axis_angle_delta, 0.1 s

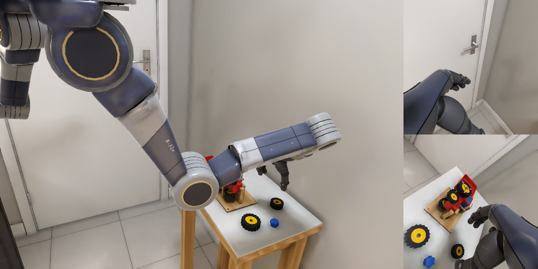R 534 -284 153, 18 0 -98, 22 98 4, 70, tips 15 4 125, 23 89 125, 7 89 126, -10 40 66, -22 39 59. L 307 420 435, 55 -35 -76, -58 -81 -5, 96, tips 15 12 123, 21 -106 124, 4 -106 125, -13 -107 122, -28 -104 102. Base. Camera -68 -589 579, 64 64 -42, 73 -69 5

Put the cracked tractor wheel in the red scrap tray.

right position: -0.1 4.2 0.1; rotation: 0.00 -0.50 0.87 7.8; thumb: 0.0 0.0 0.0; index: 0.0 0.0 0.0; middle: 0.0 0.0 0.0; ring: 0.0 0.0 0.0; little: 0.0 0.0 0.0
left position: 0.0 0.0 0.0
base: 0.0 0.0 0.0
